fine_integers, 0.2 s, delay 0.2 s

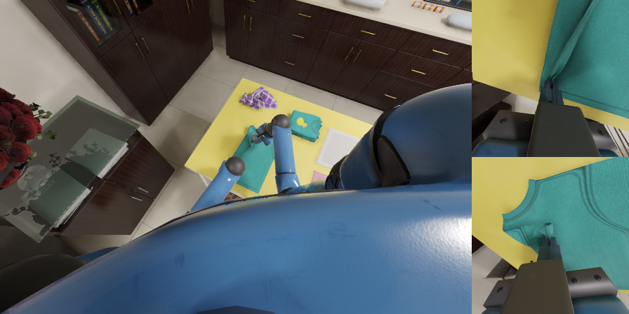R 478 -269 859, 24 25 -94, -90 -31 -31, 3. L 362 -67 848, 26 9 -96, -67 -70 -24, 3. Base. Camera 87 -19 1667, 38 -13 -91, -31 -95 0
47813,-26852,85856,-22960,15867,-838,330,36151,-6699,84794,-27253,11136,-3034,341,0,0,0

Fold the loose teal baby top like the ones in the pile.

47596,-27102,84800,-22357,16328,-817,0,36011,-6798,84526,-27113,11092,-3105,465,21,-4,0
